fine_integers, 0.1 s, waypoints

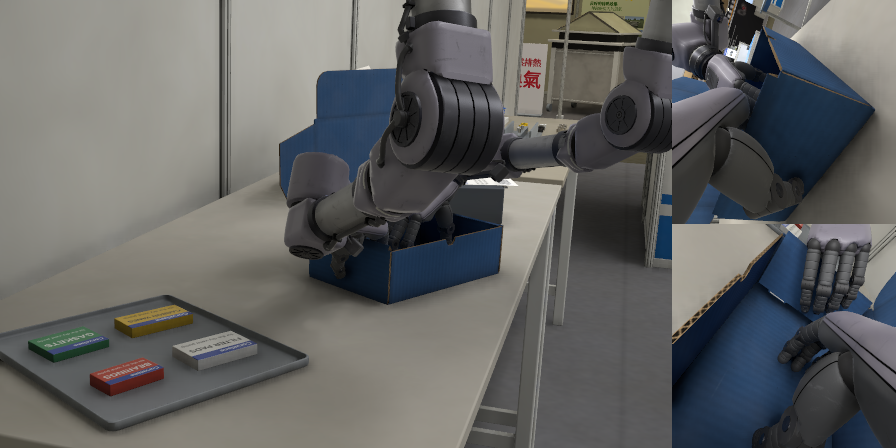R 328 -19 836, 0 1 -100, -13 99 1, 70, tips 16 3 124, 24 88 125, 5 89 124, -15 89 122, -37 89 109. L 297 136 854, 52 -7 -85, -15 97 -18, 30, tips 16 -27 123, 23 -73 125, 5 -72 125, -13 -69 122, -33 -70 110. Base. Camera -809 824 1242, 83 -50 -24, -51 -86 3
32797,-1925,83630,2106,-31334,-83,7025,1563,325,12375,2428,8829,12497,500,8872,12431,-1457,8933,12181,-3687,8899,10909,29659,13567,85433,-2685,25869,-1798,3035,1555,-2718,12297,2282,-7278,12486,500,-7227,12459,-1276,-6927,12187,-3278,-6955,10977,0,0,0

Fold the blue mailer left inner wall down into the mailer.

32503,-2113,82215,2088,-31320,-85,6824,1504,689,12478,2423,8832,12568,500,8876,12535,-1468,8889,12175,-3671,8873,10936,29470,13827,85051,-2605,25699,-2062,1202,1622,-3252,12246,2179,-6658,12416,500,-6913,12461,-1279,-6666,12188,-3191,-6720,10976,42,-20,2
